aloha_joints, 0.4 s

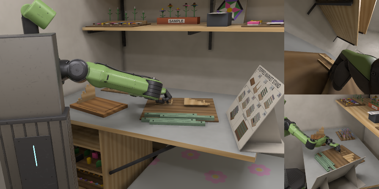R joints -19 73 107 -101 107, 352 -636 18, 0 -57 -82, 3 -82 57, 0, tips 21 44 80, 18 45 123, 6 43 74, -10 40 66. Torso joints 536. Base. Camera -1161 -301 559, 95 -11 -30, -13 -99 -3
[-0.330, 1.268, 1.874, -1.760, 1.861, 0.00, 0.021, 0.044, 0.080, 0.018, 0.045, 0.123, 0.006, 0.043, 0.074, -0.010, 0.040, 0.066, 0.536, 0.000, 0.000, 0.000]

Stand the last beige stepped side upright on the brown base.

[-0.329, 1.266, 1.874, -1.758, 1.858, 0.00, 0.021, 0.044, 0.080, 0.018, 0.044, 0.123, 0.006, 0.043, 0.074, -0.010, 0.040, 0.066, 0.555, 0.000, 0.000, 0.000]
